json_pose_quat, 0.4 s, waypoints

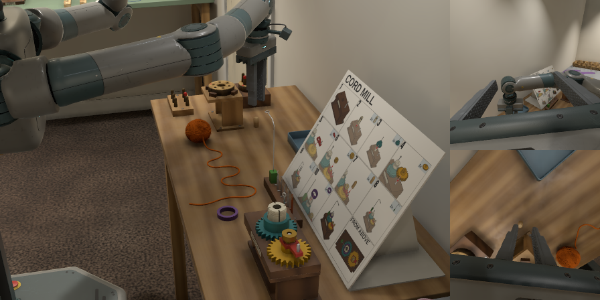R 699 60 94, 0 -1 -100, -74 -67 1, 31. L 499 161 469, 68 -73 -7, -72 -68 12, 128. Base. Camera 320 -1430 727, 17 87 -46, 98 -20 -2
{"right": {"position": [0.699, 0.060, 0.094], "rotation": [0.005, 0.915, -0.405, 0.000], "gripper": 0.031}, "left": {"position": [0.499, 0.161, 0.469], "rotation": [0.311, 0.688, -0.250, 0.606], "gripper": 0.128}, "base": [0.000, 0.000, 0.000]}

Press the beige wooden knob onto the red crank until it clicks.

{"right": {"position": [0.703, 0.076, 0.047], "rotation": [0.001, 0.928, -0.372, 0.000]}, "left": {"position": [0.499, 0.160, 0.469], "rotation": [0.310, 0.688, -0.251, 0.606]}}
